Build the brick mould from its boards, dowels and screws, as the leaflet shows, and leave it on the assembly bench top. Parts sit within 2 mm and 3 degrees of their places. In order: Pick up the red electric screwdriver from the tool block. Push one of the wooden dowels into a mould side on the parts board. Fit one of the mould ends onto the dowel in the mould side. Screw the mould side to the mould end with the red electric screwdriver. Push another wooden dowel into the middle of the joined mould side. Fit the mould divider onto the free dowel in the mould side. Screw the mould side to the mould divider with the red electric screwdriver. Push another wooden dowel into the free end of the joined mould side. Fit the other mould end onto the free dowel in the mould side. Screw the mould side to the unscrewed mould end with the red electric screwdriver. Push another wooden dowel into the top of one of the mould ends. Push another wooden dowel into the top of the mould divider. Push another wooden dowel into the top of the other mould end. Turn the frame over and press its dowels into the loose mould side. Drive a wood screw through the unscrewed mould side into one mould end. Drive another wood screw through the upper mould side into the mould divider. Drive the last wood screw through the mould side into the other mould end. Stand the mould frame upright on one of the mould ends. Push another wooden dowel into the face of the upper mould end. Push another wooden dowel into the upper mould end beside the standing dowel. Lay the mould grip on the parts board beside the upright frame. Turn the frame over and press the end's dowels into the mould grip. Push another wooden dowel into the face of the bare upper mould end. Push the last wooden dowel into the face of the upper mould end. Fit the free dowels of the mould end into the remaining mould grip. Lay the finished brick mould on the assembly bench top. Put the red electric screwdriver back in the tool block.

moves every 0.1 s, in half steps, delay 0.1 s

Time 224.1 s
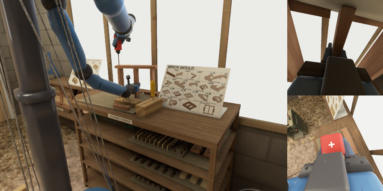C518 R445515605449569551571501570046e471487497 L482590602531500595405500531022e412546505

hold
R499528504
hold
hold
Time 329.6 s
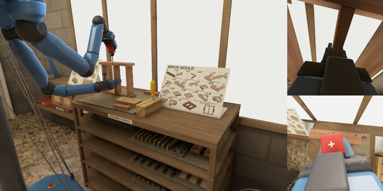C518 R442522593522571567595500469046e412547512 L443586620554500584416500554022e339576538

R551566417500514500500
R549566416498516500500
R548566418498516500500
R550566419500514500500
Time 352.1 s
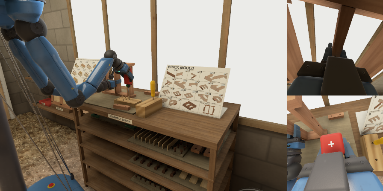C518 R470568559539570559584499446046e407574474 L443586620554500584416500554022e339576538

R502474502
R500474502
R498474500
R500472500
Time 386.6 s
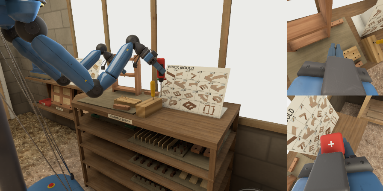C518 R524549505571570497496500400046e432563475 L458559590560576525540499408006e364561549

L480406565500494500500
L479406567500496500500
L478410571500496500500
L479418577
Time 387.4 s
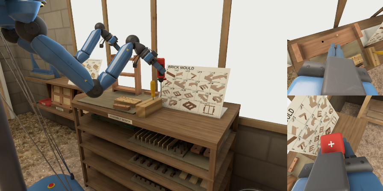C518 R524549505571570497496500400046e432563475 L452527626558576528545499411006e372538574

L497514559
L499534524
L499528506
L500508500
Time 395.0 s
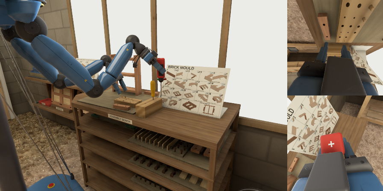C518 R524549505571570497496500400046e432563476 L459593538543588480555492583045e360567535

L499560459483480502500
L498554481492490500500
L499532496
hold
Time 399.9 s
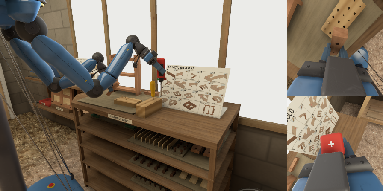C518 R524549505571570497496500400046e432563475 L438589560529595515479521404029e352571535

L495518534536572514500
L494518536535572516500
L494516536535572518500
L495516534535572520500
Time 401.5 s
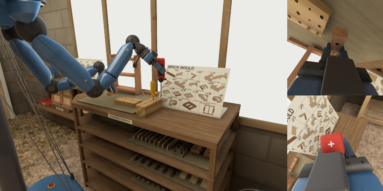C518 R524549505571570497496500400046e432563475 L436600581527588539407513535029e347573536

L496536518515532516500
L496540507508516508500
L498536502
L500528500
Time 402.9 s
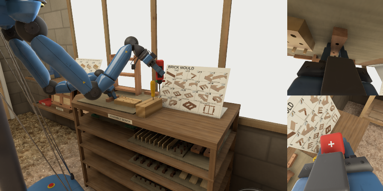C518 R520554502571571507510500400046e426568468 L435612584527587542416499555030e344575536

R458538468500460500500
R466530476500468498500 L500494500
R480516488500484498500 L500472500
L502446502501496496513
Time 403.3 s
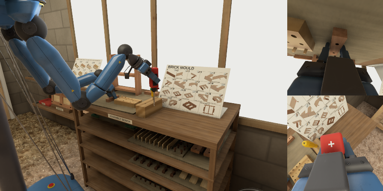C518 R512561496567570525535500406046e417574459 L435611584527587542416499555037e345574536

R498498502500500500500 L508438512503486486500
L514442521507474475500
L518454529510464461500
L519462533513458452500
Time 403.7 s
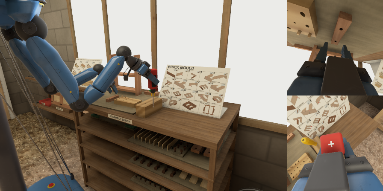C518 R511562496567570525536500407046e417575459 L438598587532581550410510542050e345574536

L521468537510458447500
L521468537508462444500
L521468535508466442500
L521466533506468442500
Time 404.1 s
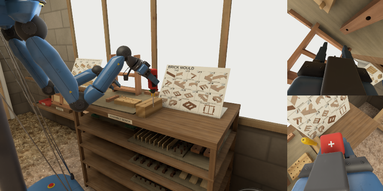C518 R511562496567570525536500407046e417575459 L442591596543561567412545516050e342576535

L519466533503472439500
L519464535504474435500
L519466535504478435500
L519466533502482435500
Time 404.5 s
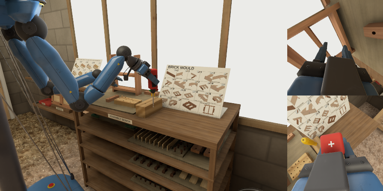C518 R511562496567570525536500407046e417574459 L447584603551536578440580502050e342576535

L517464532500486433500
L517464532500490433500
L521470535500494443500
L521478535499498457500
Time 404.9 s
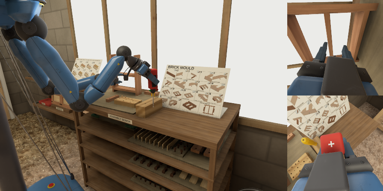C518 R511562496567570525536500407046e417575459 L451576611554509584484599500050e344574537

L513488523499500477500
hold
L498498498500500498500
hold
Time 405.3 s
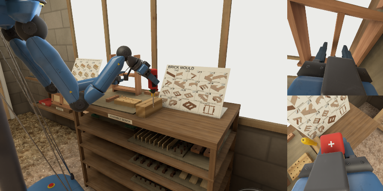C518 R511562496567570525536500407046e417575459 L454574615555501584499600499050e346573538

hold
hold
hold
L508500520500498500500
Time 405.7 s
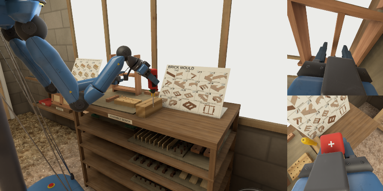C518 R511562496567570525536500407046e417574459 L454574614555501584499600499050e346573538

L516500538
L524498548
R500498500 L528500549
L531500548
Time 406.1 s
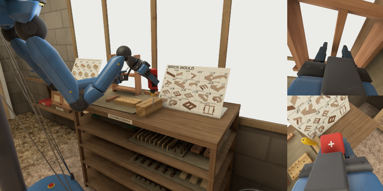C518 R511562496567570525536500407046e417574459 L459574624554500584500600500050e354569544

L525500544
L515498526
hold
hold
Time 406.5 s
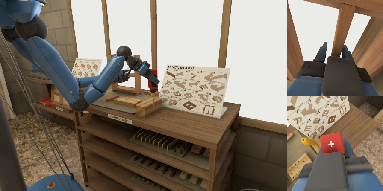C518 R512562496567570525536500407046e417574459 L463574630554501584500600500050e359565548

L498498498500500500460
L500500500500500498460
L500500500500500500460
hold
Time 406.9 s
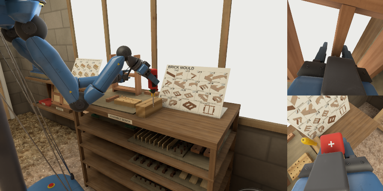C518 R511562496567570525536500407046e417574459 L463574630554500584500600500050e359565548

hold
hold
hold
L498498500500500498460
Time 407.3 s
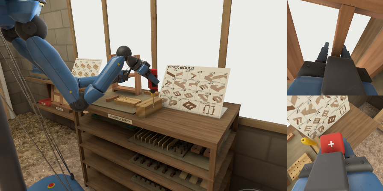C518 R511562496567570525536500407046e417574459 L463574630554501584499600500027e359565547

L500498500500500498473
L500498500
hold
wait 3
R488506473500496500500 L497470497494504490500
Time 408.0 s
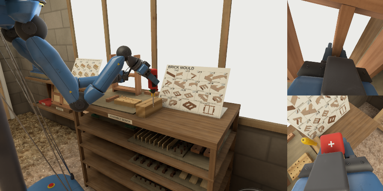C518 R511562496567570525536500407046e417574459 L463575630554501584500600499022e359565548

R476518442500490500500 L494444490486512481500
R465524417500488500500 L492424480475518466500
R456526402500488500500 L486418470472522459500
R455528398500486500500 L484432470472524459500
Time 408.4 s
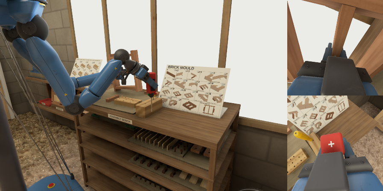C518 R507567483565570530542500409046e407578451 L462565628563503578517597482022e352569546

R458528403500486500500 L485450474471524463500
R463528418500488500500 L489468477468522468500
R471522434500492500500 L490474479468520470500
R484512462500496500500 L491480477467520472500
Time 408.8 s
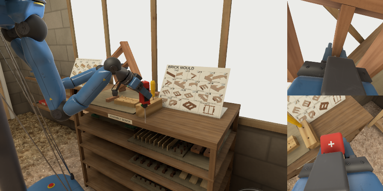C518 R498573463562570537551500414046e397580445 L459557622577503564536581454022e346572545

L487482475467522472500
L487486475465522474500
L487486477462522475500
R497496497 L487488475462522477500
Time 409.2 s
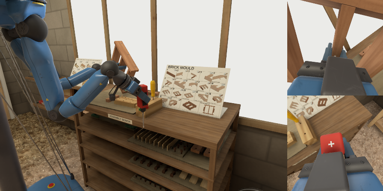C518 R497574460561570537552500415046e397581445 L457555617587502550540556427022e341574545

L487488475460522479500
L486488472457522482500
L486486472457522482500
L488488473456524484500
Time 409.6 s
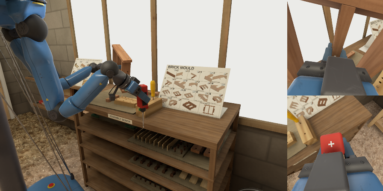C518 R497574460561570537552500415046e397581445 L455554611594502533532522408022e337575546

L487490475455524488500
L485490474457522491500
L485490474457520493500
L488490473456522495500
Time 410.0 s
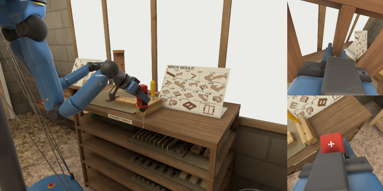C518 R497574460561570537552500415046e397581445 L452553606599501515515486402022e336576547

L488488473456522495500
L485488474454522496500
L483490474453522500500
L484490472453524502500
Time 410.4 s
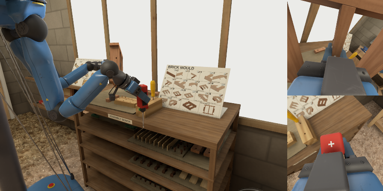C518 R497574460561570537552500415046e397581445 L449552600600501498498452412022e335575549

L484490472454524504500
L484490472456524507500
L483492474455522509500
L485496476457522511500
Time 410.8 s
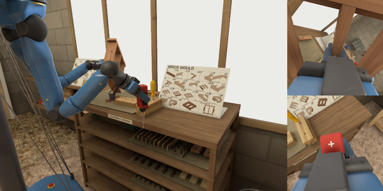C518 R497574460561570537552500415046e397581445 L446551594598501479487424437022e336574552

L485504474457522511500
L483516474458522513500
L481530473458522515500
L482542471455524521500
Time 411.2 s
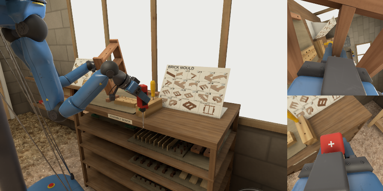C518 R497574460561570537552500415046e397581445 L443554589592501462487406468022e336573554

L480552471454526523500
L484548478466520517500
L490540488481510510500
L495520493493504505500
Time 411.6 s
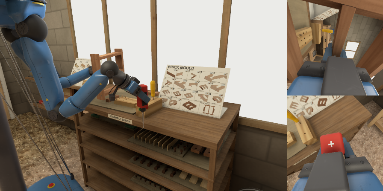C518 R497574460561570537552500415046e397581445 L440566584585500447499400499022e337573555

L497502495
hold
hold
hold
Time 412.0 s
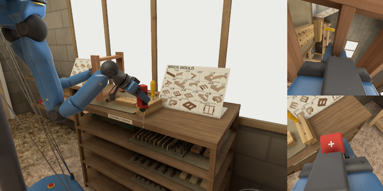C518 R497574460561570537552500415046e397581445 L439568583584500446500400500022e337573555

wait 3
R497496497
hold
hold
R498496498
hold
L497496497
L497498495498500502500
L497498493
L497494495498500500500
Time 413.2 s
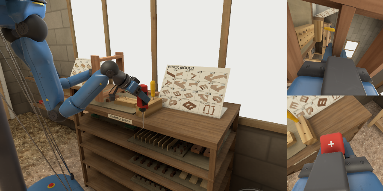C518 R497574460561570537552500415046e397581445 L439568583584500446500400500022e337573554

hold
hold
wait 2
L498494500498502498500
L496494501497502497500
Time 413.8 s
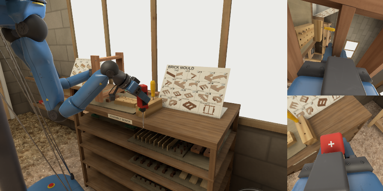C518 R497574460561570537552500415046e397581445 L439568583584499446500400501022e337573555

hold
hold
hold
hold
L498494500
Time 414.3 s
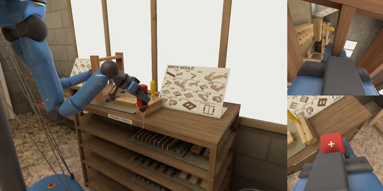C518 R497574460561570537552500415046e397581445 L439568583584498445499400502022e337573555

hold
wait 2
L498498498
L497500497
L497504497
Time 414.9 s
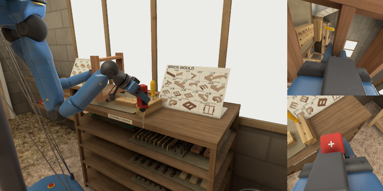C518 R497574460561570537552500415046e397581445 L439569583584498445499400502022e337573555

L498508500
L498510500
L498510498
L498514498
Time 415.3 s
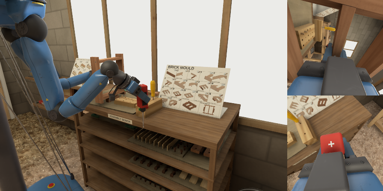C518 R497574460561570537552500415046e397580445 L439571583584498445498400502022e337573555

L498518498
L498518498
hold
hold
L498524498
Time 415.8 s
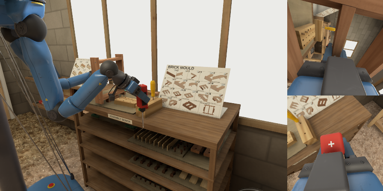C518 R497574459561570537552500415046e397580445 L439571583584498445498400502022e337572555

L498534498
L499540496
L501552496499500504500
L501574496496500507500
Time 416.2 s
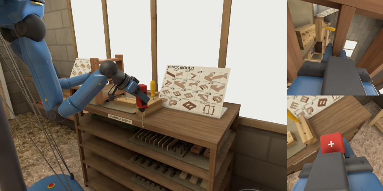C518 R496574459561570537552500415046e397580445 L438573584584497445498400502022e337572556

L501594496
L507502506500500502500
L509502506
L509502506498500502500
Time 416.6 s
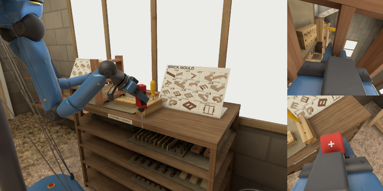C518 R496574459561570537552500415046e397581445 L439574584584498446498400501022e338572556

hold
hold
hold
hold
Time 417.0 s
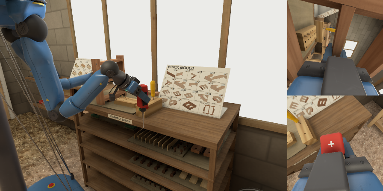C518 R497574460561570537552500415046e397581445 L440574585584497446497400502022e338572556

hold
R500500500
L497498495
L493488492500500502500
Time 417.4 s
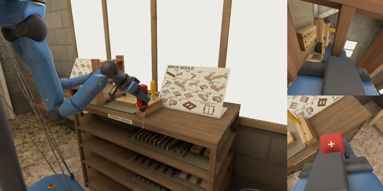C518 R497574460561570537552500415046e397581445 L440574585584497446498400502022e338572556

L494484490502500502500
L494488490
L495500493500502500500
L497508495
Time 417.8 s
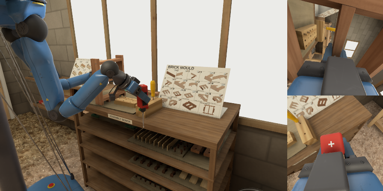C518 R497574460561570537552500415046e397581445 L439574583584499445499400501022e337573555

L498508500500500500528
hold
hold
hold
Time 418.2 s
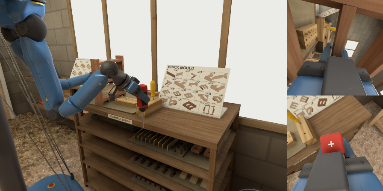C518 R497574460561570537552500415046e397580445 L439575583584499445499400501045e337573555

hold
hold
L486500507
L460500524
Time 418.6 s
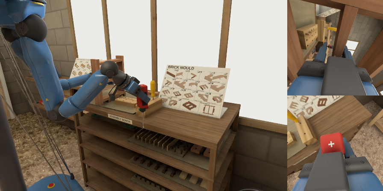C518 R497574460561570537552500415046e397581445 L438575583584499445499400501050e336573555

L440500540
L431500546
L440486548502496500469
L462460551504486499500
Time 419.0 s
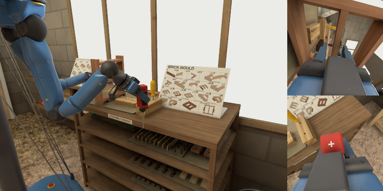C518 R497574460561570537552500415046e397581445 L424574593585500447500400500050e331573557

L491432549508478500500
L518412547512474501500
L533400544512470501500
L538398543512468501500
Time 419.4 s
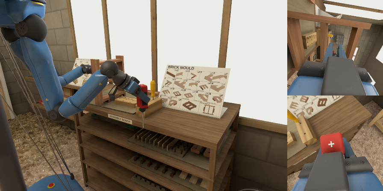C518 R497574460561570537552500415046e397581445 L426556604593504464501400492019e331573559

L536398543514468501500
L533400544514468501500
L536400543514468501500
L536398541514468503500
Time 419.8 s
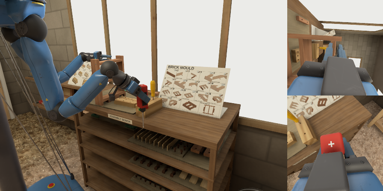C518 R497574460561570537552500415046e397581445 L434534613599508488505402482019e337569563

L542402525514470503500
L553410501514472501500
L563424473514474501500
L569438447512478501500
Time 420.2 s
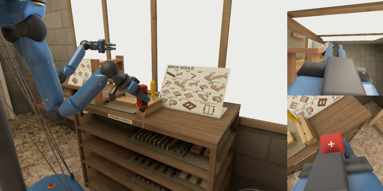C518 R497574460561570537552500415046e397581445 L446515614599510510512404474019e348563566

L570448433512482501500
L569452429512484501500
L551464446508488500500
L522484474504494501500
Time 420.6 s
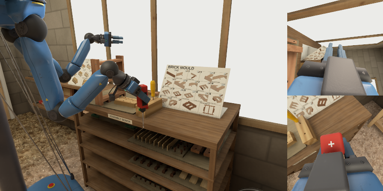C518 R497574459561570537552500415046e397581445 L461504600597509522516407468019e360560558

L503498497
hold
hold
hold
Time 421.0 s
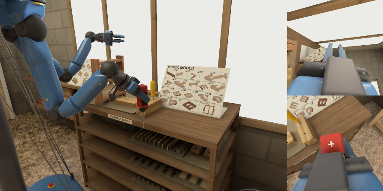C518 R497574460561570537552500415046e397581445 L461504600597509523516407468019e361560558

hold
L500502500
hold
hold
